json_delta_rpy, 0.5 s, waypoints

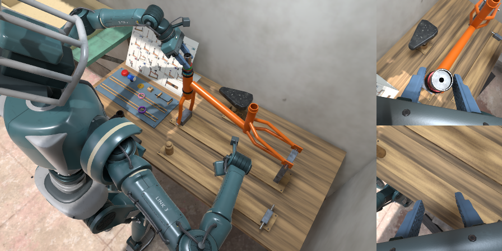R 317 -426 198, 26 26 -93, 71 -70 0, 54. L 512 -99 405, 25 -52 -81, -90 -43 0, 45. Base. Camera -114 -582 1106, 45 35 -82, 61 -79 0

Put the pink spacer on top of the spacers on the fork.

{"right": {"position": {"x": 0.0, "y": -0.1, "z": -0.2}}, "left": {"position": {"x": -16.4, "y": 38.7, "z": 0.1}}, "base": {"forward": -0.1, "left": 0.1, "turn_left": 0.0}}
